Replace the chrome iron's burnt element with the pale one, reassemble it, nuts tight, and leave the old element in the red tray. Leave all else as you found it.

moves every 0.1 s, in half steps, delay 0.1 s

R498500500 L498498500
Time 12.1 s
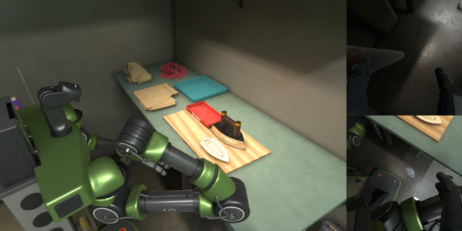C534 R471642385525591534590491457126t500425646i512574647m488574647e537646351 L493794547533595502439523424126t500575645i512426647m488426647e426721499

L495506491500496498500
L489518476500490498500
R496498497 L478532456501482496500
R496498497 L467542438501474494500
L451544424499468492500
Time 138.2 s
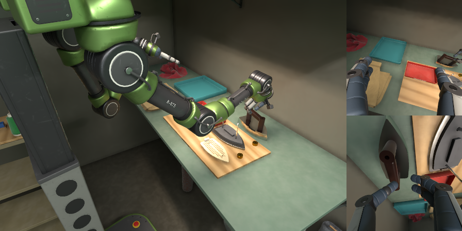C534 R594654488487593534407500464027t500478645i512522646m488522646e518614412 L490599533565558550561499421126t500575645i512426647m488426647e412637479

R387478445462486482500
R385482445462486484500i500501500
R389486445464486487500
R406488454471488490500
R427490463479490493500
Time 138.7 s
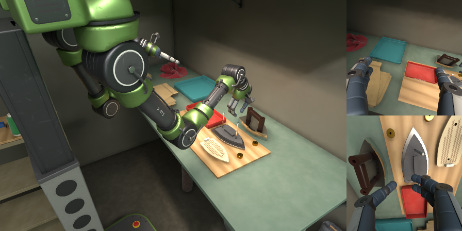C534 R572650476498600508410501455030t500476645i512523646m488523647e501626408 L490599533565558550561499421126t500575645i512426647m488426647e412637480

R455492477
hold
hold
hold
hold
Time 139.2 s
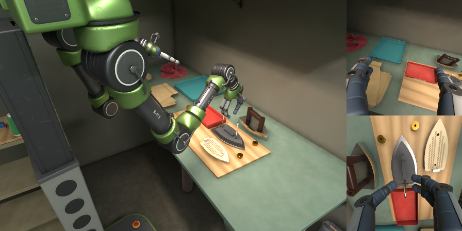C534 R564649472500600500412500452030t500476645i512523646m488523647e495629406 L490599533565558550561499421126t500575645i512426647m488426647e412637480

hold
R498520498498500500500
R498542498
R499564496498502500500
R501574496
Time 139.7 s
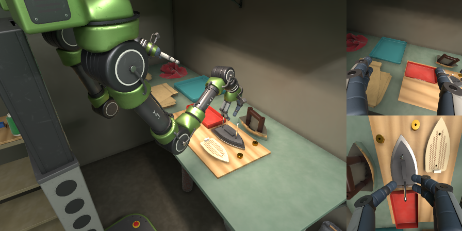C534 R564653472500600499412500452030t500476645i512523646m488523647e495629406 L490599533565558550561499421126t500575645i512426647m488426647e412637480

R499578496
R498574498
R498570498
R498564498
R498552498
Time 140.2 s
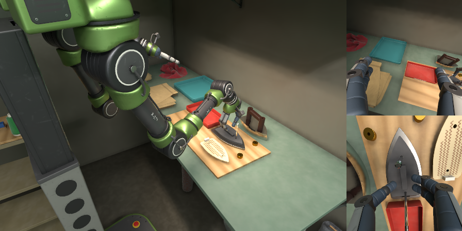C534 R564669472500600499412499453030t500476645i512523646m488523647e492632402 L490599533565558550561499421126t500575645i512426647m488426647e412637480

R498536498t500504500i500496500m500496500
R498520498t500505500m500495500
Rt500505500i500496500m500495500
Rt500505500i500495500m500495500
Rt500505500m500495500
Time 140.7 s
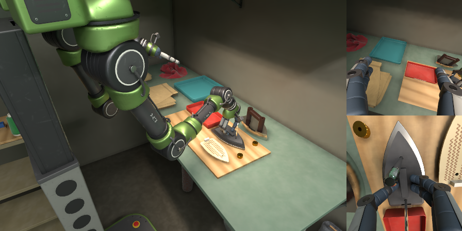C534 R564675472500600499412500453022t500480645i512519646m488519647e491632401 L490599533565558550561499421126t500575645i512426647m488426647e412637480

Rt500505500i500496500m500495500
Rt500499500i500495500m500495500
Rt500499500m500495500
Ri500495500m500499500
Rt500512495i500493497m500492497
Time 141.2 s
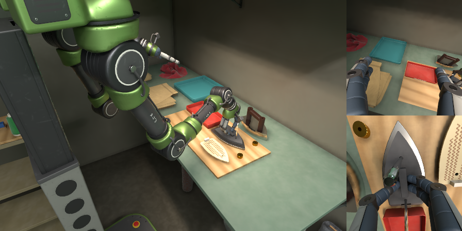C534 R564675472500600499412500453014t500482646i512514647m488513647e491632401 L490599533565558550561499421126t500575645i512426647m488426647e412637480

Rt500524489i500486493m500484493
Rt500532482i500479489m500478489
Rt500530483m500478489
R498496498t500528484
R498492498
R498486498
R500482498
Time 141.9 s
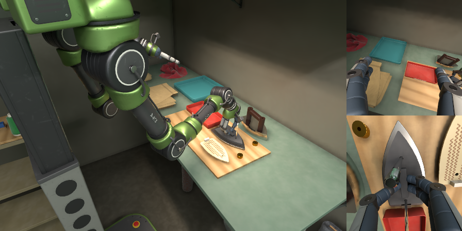C534 R564675472500600499412499453010t500485644i512512646m488512646e491632401 L490599533565558550561499421126t500575645i512426647m488426647e412637480

R500480498
hold
R498486500
hold
hold
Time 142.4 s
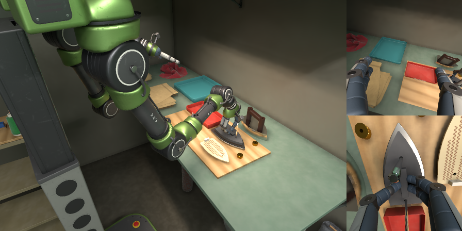C534 R564674472500600499412499453010t500486644i512512646m488512646e491632401 L490599533565558550561499421126t500575645i512426647m488426647e412637480

R498486500
hold
R498488498
R498488498
R498478498
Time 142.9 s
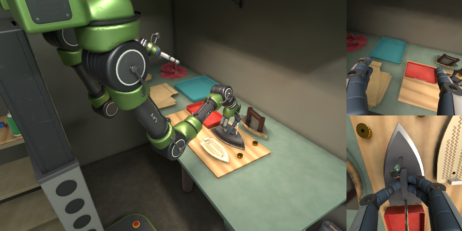C534 R564673472500600499412500453010t500486644i512512646m488512646e491632401 L490599533565558550561499421126t500575645i512426647m488426647e412637480

R498466498
R498458498
R498454498
R498452498t500527485i500478489
R498450498
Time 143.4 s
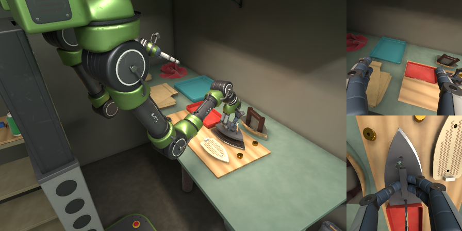C534 R564667472500600499412500453010t500486644i512512646m488512646e491632402 L490599533565558550561499421126t500575645i512426647m488426647e412637480

R498450498
R498450500
R498452498
R498452498
R498452498
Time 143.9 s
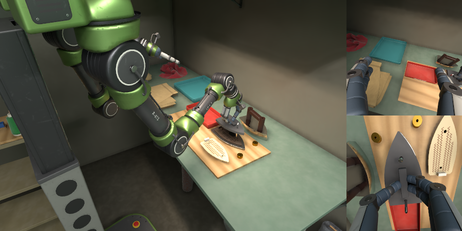C534 R564658472500600499412500453010t500486644i512512646m488512646e493631404 L490599533565558550561499421126t500575645i512426647m488426647e412637480

R498450500
R498450500
R496450497
R494452499
R488456502
